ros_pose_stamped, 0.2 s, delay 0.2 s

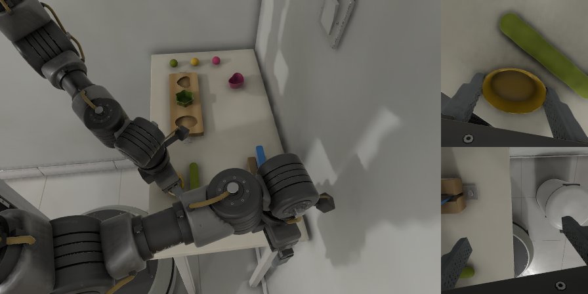R 499 -250 101, 0 0 -100, 0 -100 0, 110. L 347 -36 28, 20 5 -98, 24 -97 0, 70. Base. Camera 336 -405 691, 20 54 -82, 95 -32 2
right_pose: {position: {x: 0.4993, y: -0.2497, z: 0.1012}, orientation: {x: -1.000, y: 0.000, z: 0.000, w: 0.000}}
right_gripper: {position: 0.1100}
left_pose: {position: {x: 0.3473, y: -0.0361, z: 0.0279}, orientation: {x: -0.987, y: -0.122, z: -0.105, w: 0.014}}
left_gripper: {position: 0.0705}
base: {forward: 0.0000, left: 0.0000, turn_left: 0.000}

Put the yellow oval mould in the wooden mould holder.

right_pose: {position: {x: 0.4994, y: -0.2497, z: 0.1011}, orientation: {x: -1.000, y: 0.000, z: 0.000, w: 0.000}}
left_pose: {position: {x: 0.3474, y: -0.0364, z: 0.0562}, orientation: {x: -0.987, y: -0.122, z: -0.105, w: 0.014}}
left_gripper: {position: 0.0609}
